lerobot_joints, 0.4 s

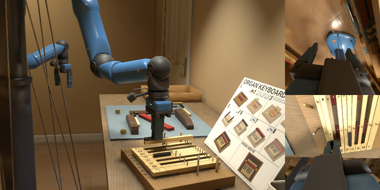R joints 105 21 81 0 -102 -71, -41 -682 950, 0 0 -100, -55 -84 0, 10. L joints 0 -13 123 0 -109 0, 345 216 956, 0 0 -100, 0 -100 0, 94. Torso joints 806. Base. Camera -878 -1205 1300, 80 56 -21, 58 -82 2
{"right_j1.pos": 104.6, "right_j2.pos": 20.8, "right_j3.pos": 80.9, "right_j4.pos": 0.0, "right_j5.pos": -101.7, "right_j6.pos": -71.3, "right_grip.pos": 10, "left_j1.pos": 0.0, "left_j2.pos": -13.3, "left_j3.pos": 122.7, "left_j4.pos": 0.0, "left_j5.pos": -109.4, "left_j6.pos": 0.0, "left_grip.pos": 100, "t1.pos": 806.2, "forward.pos": 0.0, "left.pos": 0.0, "turn_left.pos": 0.0}

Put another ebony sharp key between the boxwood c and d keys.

{"right_j1.pos": 104.0, "right_j2.pos": 20.4, "right_j3.pos": 80.9, "right_j4.pos": 0.1, "right_j5.pos": -101.2, "right_j6.pos": -70.8, "right_grip.pos": 0, "left_j1.pos": 0.1, "left_j2.pos": -13.3, "left_j3.pos": 122.7, "left_j4.pos": 0.0, "left_j5.pos": -109.4, "left_j6.pos": -0.1, "left_grip.pos": 100, "t1.pos": 806.2, "forward.pos": -0.1, "left.pos": 0.0, "turn_left.pos": 0.0}
